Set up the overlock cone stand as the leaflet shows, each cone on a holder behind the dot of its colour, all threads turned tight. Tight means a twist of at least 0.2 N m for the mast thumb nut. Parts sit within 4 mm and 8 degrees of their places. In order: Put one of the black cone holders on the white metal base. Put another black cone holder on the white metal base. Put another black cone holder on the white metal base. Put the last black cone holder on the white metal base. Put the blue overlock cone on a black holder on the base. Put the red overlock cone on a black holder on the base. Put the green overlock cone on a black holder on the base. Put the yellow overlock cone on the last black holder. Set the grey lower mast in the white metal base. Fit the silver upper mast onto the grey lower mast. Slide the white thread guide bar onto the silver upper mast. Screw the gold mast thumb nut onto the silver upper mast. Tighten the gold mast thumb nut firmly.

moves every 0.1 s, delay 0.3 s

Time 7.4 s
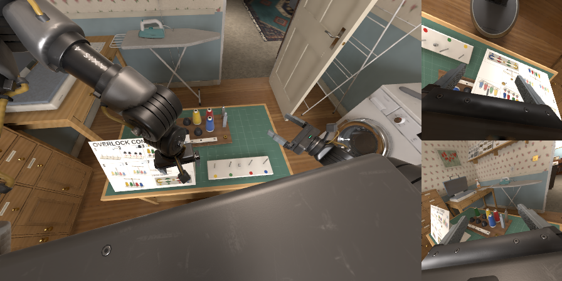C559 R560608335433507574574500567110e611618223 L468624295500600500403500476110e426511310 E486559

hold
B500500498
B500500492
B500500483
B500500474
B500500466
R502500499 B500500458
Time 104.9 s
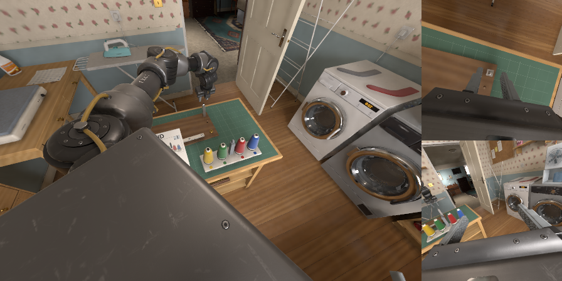C554 R615609232526507596596500474110e549619127 L483646440484591539592500539039e453560374 E543554

L501513499
L501526499
L500537499
L500538500
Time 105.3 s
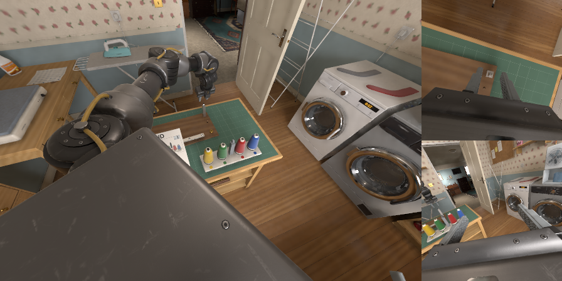C554 R615609232526507596596500474110e549619128 L483646441484591539592500539039e454561374 E543554

L500532500
L500522500
L501510500
hold
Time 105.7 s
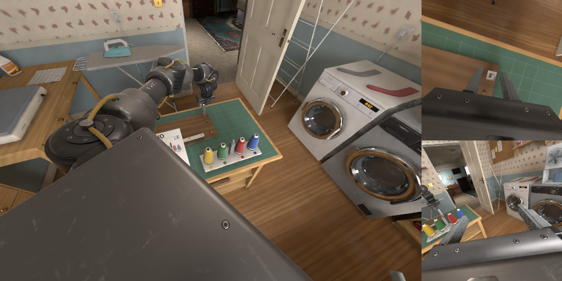C554 R615609232526507596596500474110e549619127 L483662440483591539592500539039e459571372 E543554

hold
L500500500500500500468
hold
hold
hold
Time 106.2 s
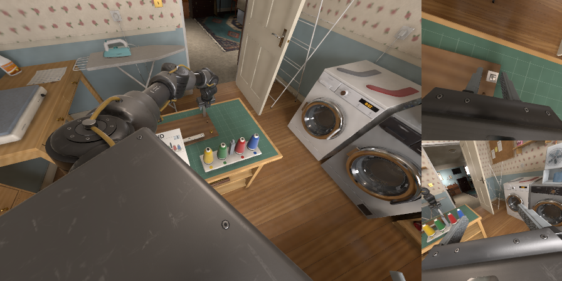C554 R615609232526507596596500474110e549619128 L484664440483591539592500539039e461572372 E543554

hold
hold
hold
hold
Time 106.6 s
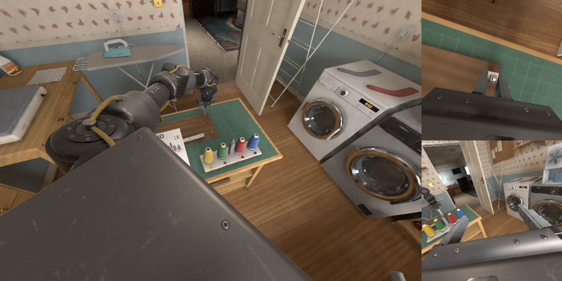C554 R615609232526507596596500474110e549619128 L484664440483591539592500539019e461573372 E543554

L500488500
L501475498500501500500
L504461492500505500500
L509455483500510500500
L513457475500515500500
L517464469499518500500
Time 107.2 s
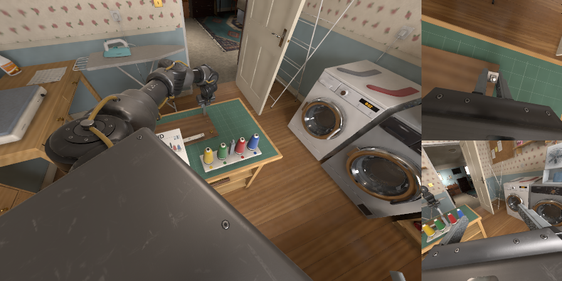C554 R615609232526507596596500474110e549619127 L484659440484591539592500538019e458570372 E543554

L519469466499520500500
L519470466499520500500e477479500
L519472466500520500500
L519475465500520500500
